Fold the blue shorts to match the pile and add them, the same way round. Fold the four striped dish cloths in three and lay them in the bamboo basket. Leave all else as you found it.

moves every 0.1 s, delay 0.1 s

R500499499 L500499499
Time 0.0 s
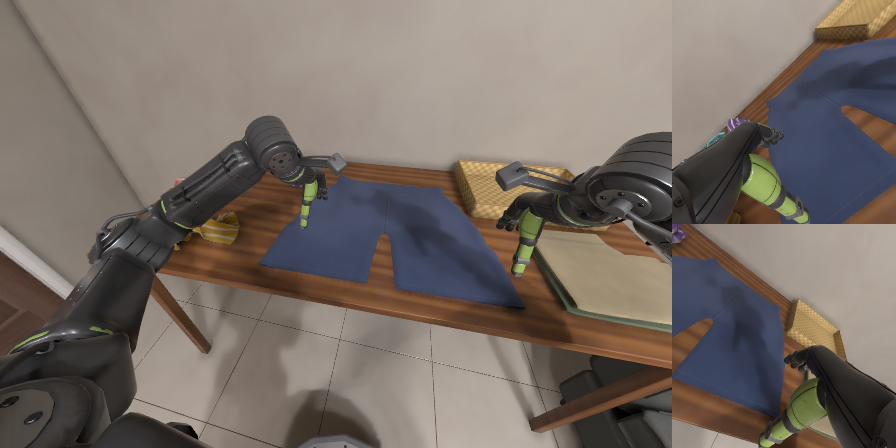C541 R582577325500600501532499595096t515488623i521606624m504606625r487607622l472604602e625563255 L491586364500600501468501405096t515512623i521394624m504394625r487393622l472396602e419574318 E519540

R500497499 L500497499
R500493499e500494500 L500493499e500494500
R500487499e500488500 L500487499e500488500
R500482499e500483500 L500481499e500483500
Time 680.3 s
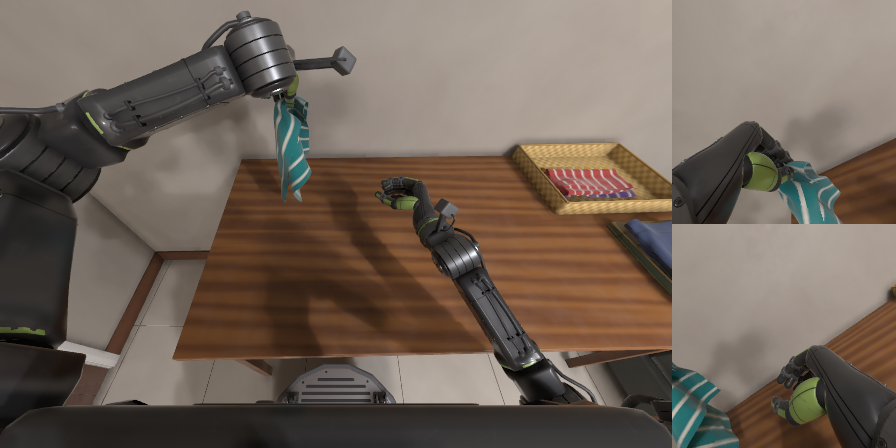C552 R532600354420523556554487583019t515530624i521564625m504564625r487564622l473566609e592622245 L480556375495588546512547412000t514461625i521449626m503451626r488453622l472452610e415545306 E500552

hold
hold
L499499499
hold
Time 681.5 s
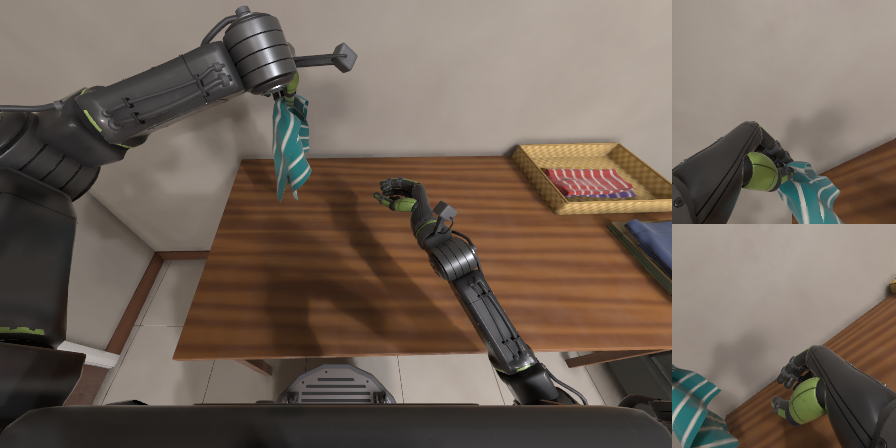C552 R532600354421522557555488582019t515530624i521564625m504564625r487564622l473566609e590623244 L481556375494589546512546412000t514461625i521449626m503451626r488453622l472452610e416544306 E500552

hold
hold
hold
hold
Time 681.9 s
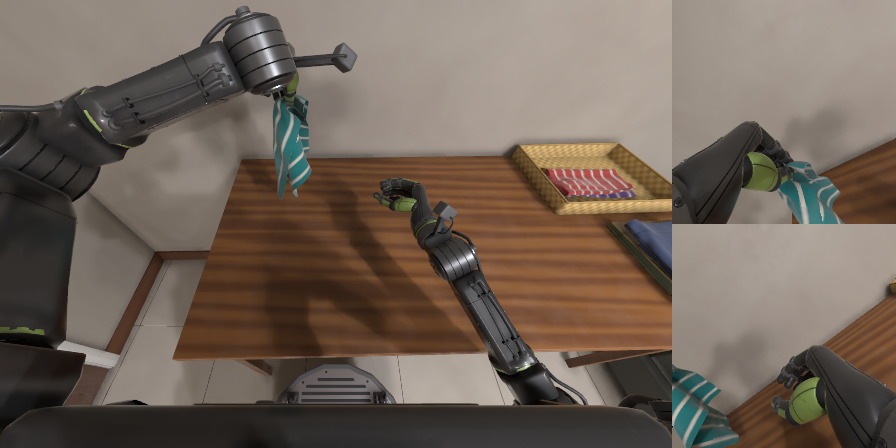C552 R532600354421522557555488582019t515530624i521564625m504564625r487564622l473566609e590623244 L481556375494589546512546412000t514461625i521449626m503451626r488453622l472452610e416544306 E500552

hold
hold
hold
hold
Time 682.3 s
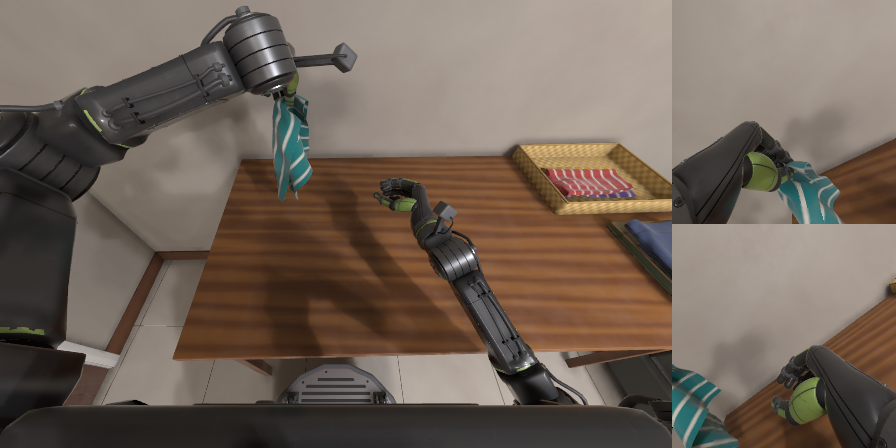C552 R532600354421522557555488582019t515530624i521564625m504564625r487564622l473566609e590623244 L481556375494589546512546412000t514461625i521449626m503451626r488453622l472452610e416544306 E500552

hold
hold
hold
hold
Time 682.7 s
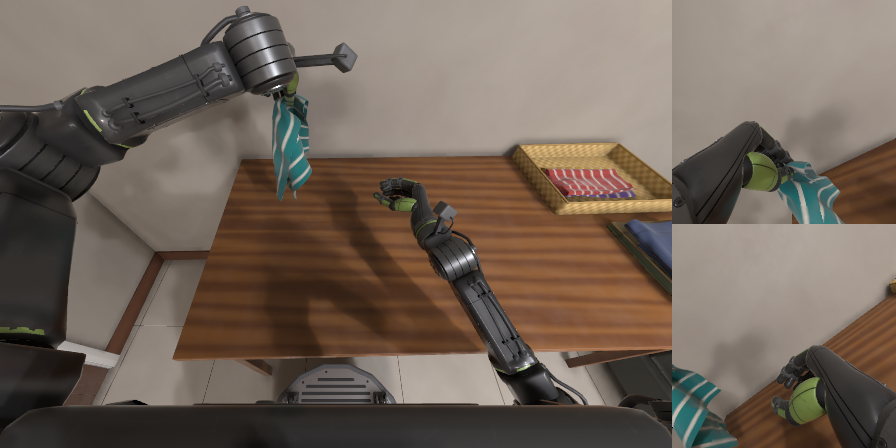C552 R532600354421522557555488582019t515530624i521564625m504564625r487564622l473566609e590623244 L481556375494589546512546412000t514461625i521449626m503451626r488453622l472452610e416544306 E500552

hold
hold
hold
hold
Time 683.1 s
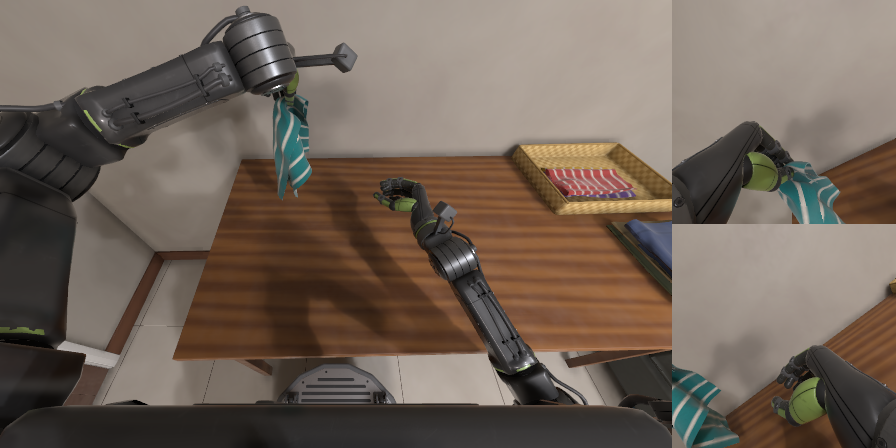C552 R532600354421522557555488582019t515530624i521564625m504564625r487564622l473566609e590623244 L481556375494589546512546412000t514461625i521449626m503451626r488453622l472452610e416544306 E500552

hold
hold
hold
hold
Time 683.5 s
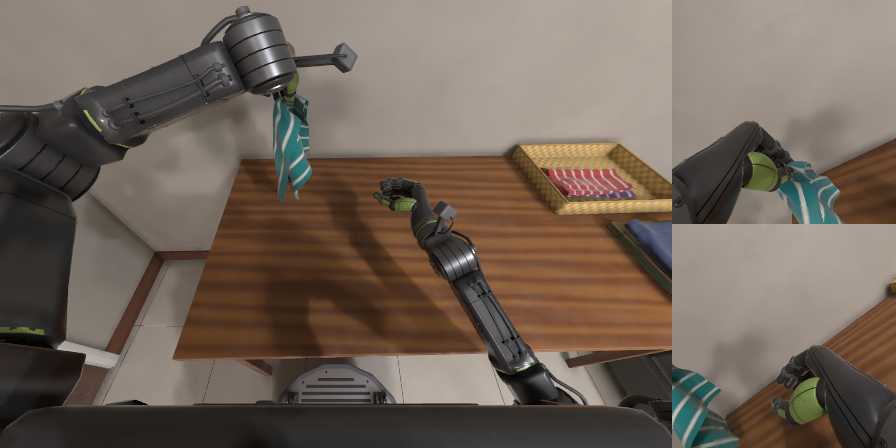C552 R532600354421522557555488582019t515530624i521564625m504564625r487564622l473566609e590623244 L481556375494589546512546412000t514461625i521449626m503451626r488453622l472452610e416544306 E500552

hold
hold
hold
hold
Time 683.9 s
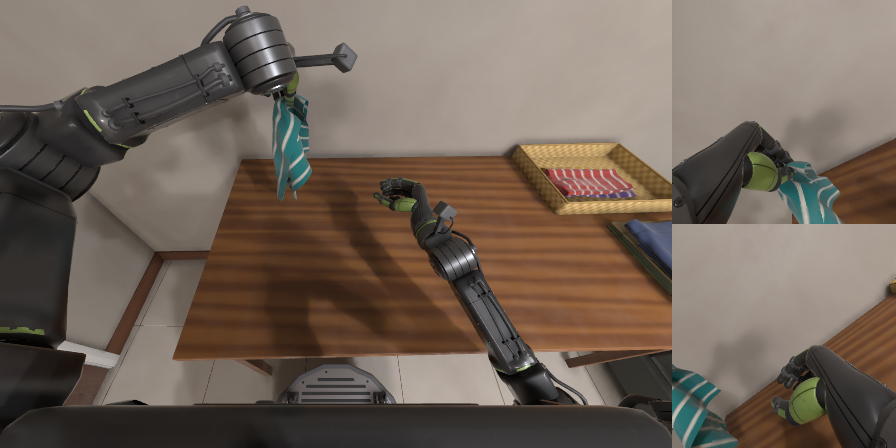C552 R532600354421522557555488582019t515530624i521564625m504564625r487564622l473566609e590623244 L481556375494589546512546412000t514461625i521449626m503451626r488453622l472452610e416544306 E500552

hold
hold
hold
hold
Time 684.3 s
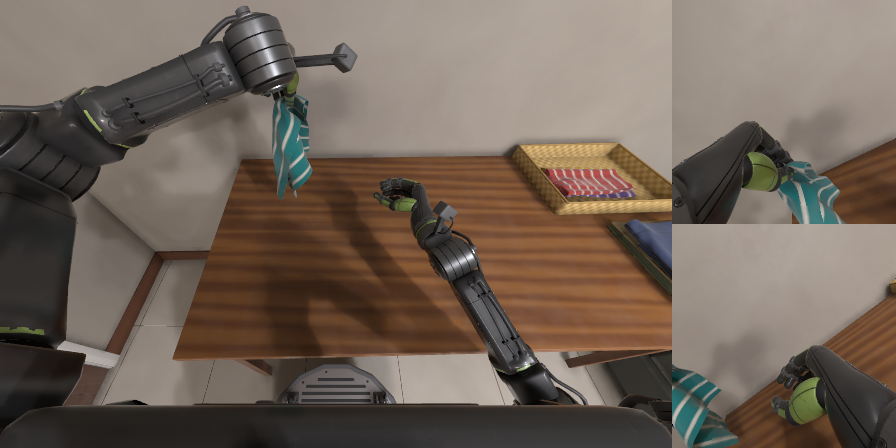C552 R532600354421522557555488582019t515530624i521564625m504564625r487564622l473566609e590623244 L481556375494589546512546412000t514461625i521449626m503451626r488453622l472452610e416544306 E500552

R500498500 L500499498501501500500
R499498501501498501500 L500499498501503500500
R498498502502497501500 L500499497500505500500
R497497503502496501500 L501498496500508500500
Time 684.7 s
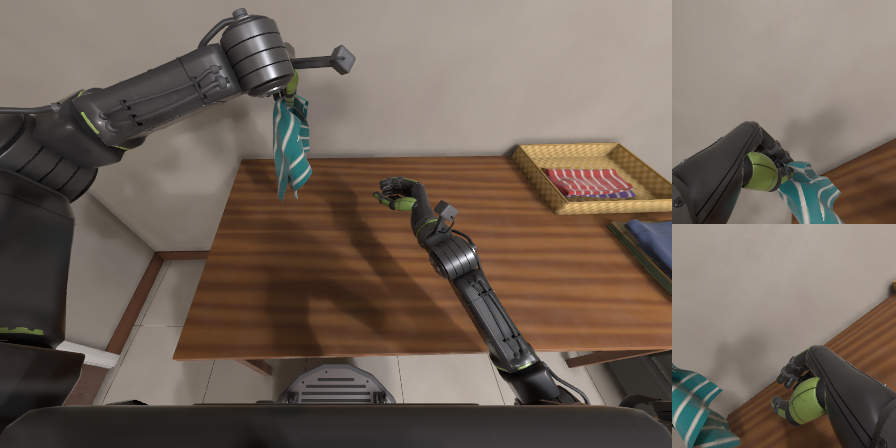C552 R531600354419521555554488583019t515530624i521564625m504564625r487564622l473566609e591623245 L481556375496588547509547412000t514461625i521449626m503451626r488453622l472452610e415545306 E500552

R496496503502496502500 L501499496500509500500
R496497503502496502500 L500499496500509500500
R497497503503495502500 L500499496500509500500
R497496504503495502500 L501498496500510500500e488499493
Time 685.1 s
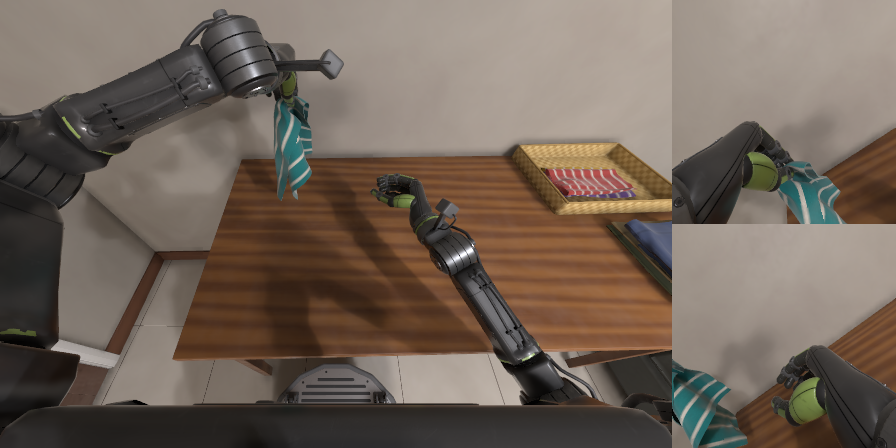C552 R530599356416517551549486586019t515530624i521564625m504564625r487564622l473566609e593621247 L481556374501588547497547412000t514461625i521449626m503451626r488453622l472452610e411546304 E500552

R497497504502495502500 L501499496500510500500
R497497503502496502500 L501499496500509500500
R497497503503496501500 L501499496500509500500
R497497503503495501500 L501498496501510500500
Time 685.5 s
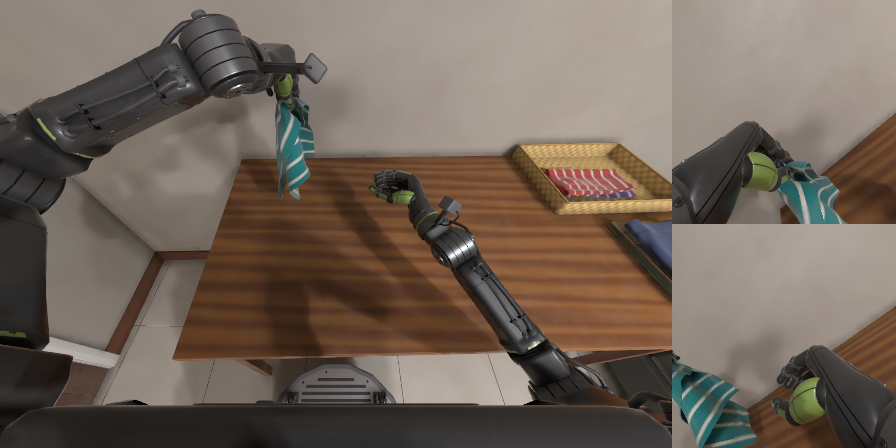C552 R528598357412513546543484589019t515530624i521564625m504564625r487564622l473566609e597618251 L482556372508588546485547413000t514461625i521449626m503451626r488453622l472452610e406546301 E500552

R497496504503495502500 L500499496500509500500
R497497504502496502500 L500499496500509499500
R497497504502496502500 L501499496500509499500
R497497503503495502500 L501499496500510500500
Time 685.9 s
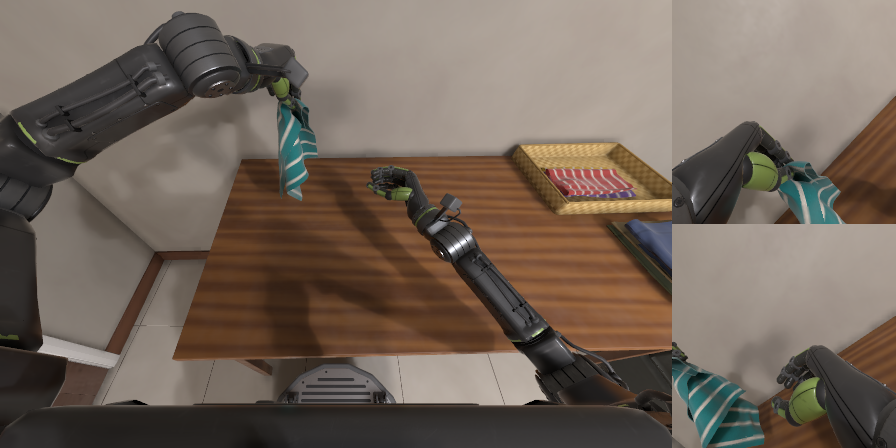C552 R527597359409509540538482591019t515530624i521564625m504564625r487564622l473566609e600615255 L483556371514588545473547416000t514461625i521449626m503451626r488453622l472452610e402547299 E500552

R497496503503495502500 L501499496500510500500
R497496504502496502500 L500499497500509500500
R497497504502496501500 L501499496500509500500
R496497503503495501500 L501498496500509500500
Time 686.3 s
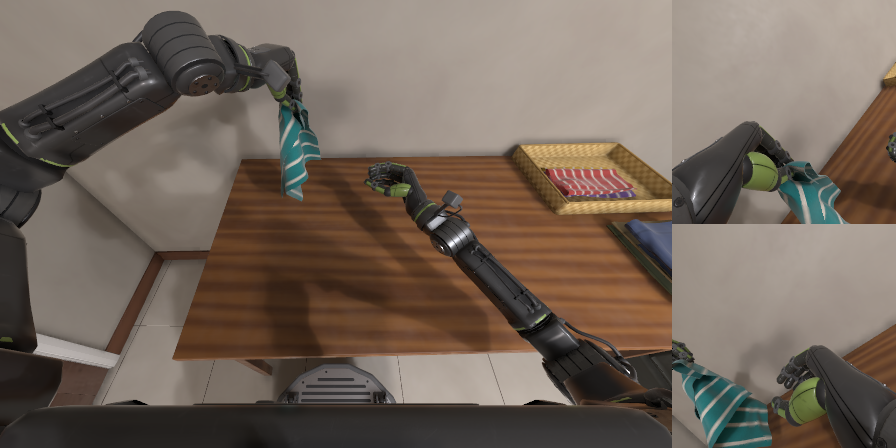C552 R525595361406505534532480593019t515530624i521564625m504564625r487564622l473566609e603612259 L483556370520588542461547421000t514461625i521449626m503451626r488453622l472452610e400548296 E500552

R497497504503495502500 L501498496500509500500
R497497504502496502500 L501499496501509499500
R497497503502496502500 L501499496501509499500
R497497503502496501500 L500499497500509500500
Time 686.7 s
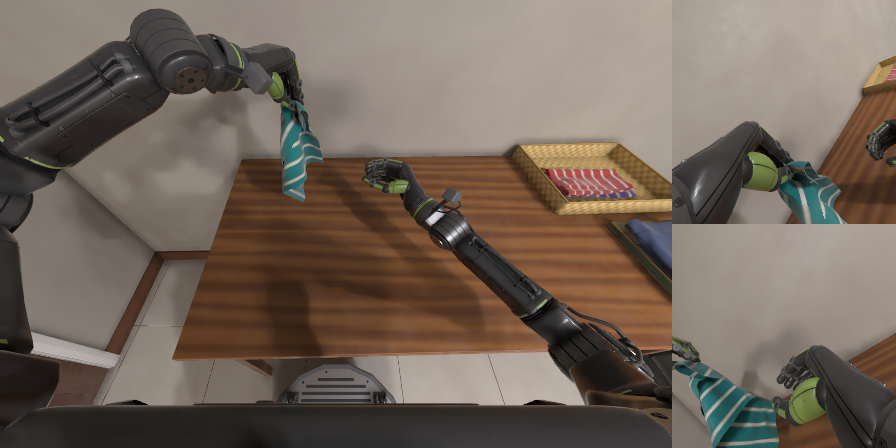C552 R524595363404502527526477594019t515530624i521564625m504564625r487564622l473566609e605608264 L484556369526588540451547427000t514461625i521449626m503451626r488453622l472452610e397549295 E500552

R498497502502497501500 L500498497500507500500
R499497501501498501500 L500499498500504500500e498497498
hold
hold
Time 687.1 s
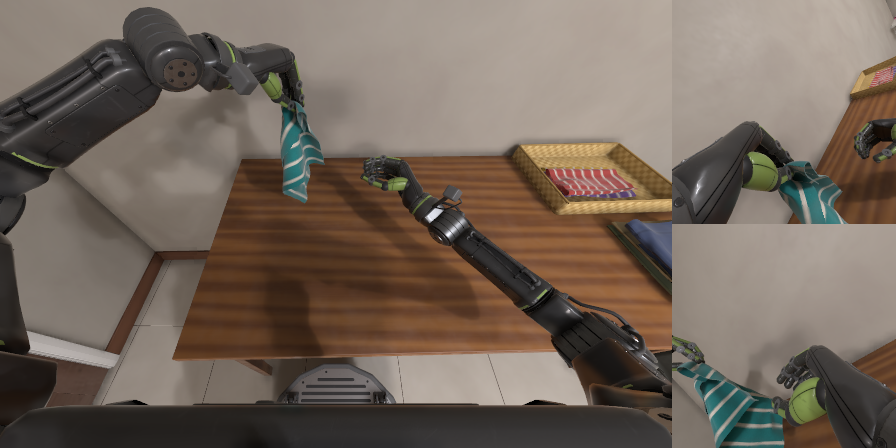C552 R523594364403500523523475594019t515530624i521564625m504564625r487564622l473566609e607604268 L484556368529588537445547431000t514461625i521449626m503451626r488453622l472452610e396549294 E500552

L501498498
hold
hold
L500499499
hold
